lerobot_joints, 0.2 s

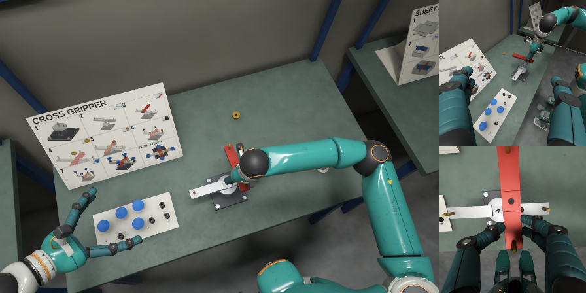R joints 99 37 -69 98 -95 92 -9, 464 -5 151, 19 0 -98, 1 -100 0, 24, tips 0 -20 145, 12 20 147, -12 21 146. L joints 36 73 35 105 -62 95 -108, 387 340 403, 45 -75 -48, -86 -51 -2, 126, tips 0 75 145, 12 -74 147, -12 -74 147. Torso joints 476. Base. Camera 176 166 1108, 39 -13 -91, -30 -95 1
{"right_j1.pos": 99.4, "right_j2.pos": 37.0, "right_j3.pos": -69.3, "right_j4.pos": 98.2, "right_j5.pos": -95.3, "right_j6.pos": 91.9, "right_j7.pos": -8.8, "right_grip.pos": 19, "right_thumb_x.pos": 0.0, "right_thumb_y.pos": -20.4, "right_thumb_z.pos": 145.0, "right_index_x.pos": 11.5, "right_index_y.pos": 20.3, "right_index_z.pos": 147.0, "right_middle_x.pos": -11.5, "right_middle_y.pos": 20.6, "right_middle_z.pos": 145.9, "left_j1.pos": 35.7, "left_j2.pos": 72.7, "left_j3.pos": 34.9, "left_j4.pos": 104.7, "left_j5.pos": -61.6, "left_j6.pos": 94.5, "left_j7.pos": -108.2, "left_grip.pos": 100, "left_thumb_x.pos": 0.0, "left_thumb_y.pos": 75.1, "left_thumb_z.pos": 145.4, "left_index_x.pos": 11.5, "left_index_y.pos": -74.1, "left_index_z.pos": 146.5, "left_middle_x.pos": -11.5, "left_middle_y.pos": -74.1, "left_middle_z.pos": 146.5, "t1.pos": 476.1, "forward.pos": 0.0, "left.pos": 0.0, "turn_left.pos": 0.0}

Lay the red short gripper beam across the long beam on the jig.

{"right_j1.pos": 99.3, "right_j2.pos": 37.2, "right_j3.pos": -69.3, "right_j4.pos": 98.2, "right_j5.pos": -95.3, "right_j6.pos": 91.8, "right_j7.pos": -8.9, "right_grip.pos": 7, "right_thumb_x.pos": 0.0, "right_thumb_y.pos": 6.6, "right_thumb_z.pos": 132.2, "right_index_x.pos": 11.5, "right_index_y.pos": -3.5, "right_index_z.pos": 137.0, "right_middle_x.pos": -11.5, "right_middle_y.pos": -0.1, "right_middle_z.pos": 138.2, "left_j1.pos": 35.8, "left_j2.pos": 72.7, "left_j3.pos": 34.5, "left_j4.pos": 104.7, "left_j5.pos": -61.7, "left_j6.pos": 94.4, "left_j7.pos": -108.2, "left_grip.pos": 100, "left_thumb_x.pos": 0.0, "left_thumb_y.pos": 75.2, "left_thumb_z.pos": 145.4, "left_index_x.pos": 11.5, "left_index_y.pos": -74.1, "left_index_z.pos": 146.5, "left_middle_x.pos": -11.5, "left_middle_y.pos": -74.1, "left_middle_z.pos": 146.5, "t1.pos": 476.1, "forward.pos": -13.4, "left.pos": 20.5, "turn_left.pos": 0.0}
